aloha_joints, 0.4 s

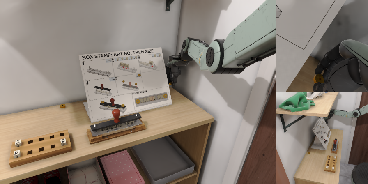R joints 1 48 41 10 -54 -18, 858 28 69, -2 0 -100, 98 22 -2, 16, tips 19 38 148, 31 75 150, 8 73 150, -14 51 68. Torso joints 678. Camera -139 291 508, 89 -6 -45, -6 -100 3
[0.026, 0.832, 0.710, 0.181, -0.935, -0.311, 0.14, 0.019, 0.038, 0.148, 0.031, 0.075, 0.150, 0.008, 0.073, 0.150, -0.014, 0.051, 0.068, 0.678]

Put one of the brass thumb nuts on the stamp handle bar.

[0.025, 0.836, 0.690, 0.183, -0.921, -0.314, 0.01, 0.021, 0.051, 0.145, 0.030, 0.067, 0.148, 0.008, 0.067, 0.148, -0.014, 0.051, 0.068, 0.720]
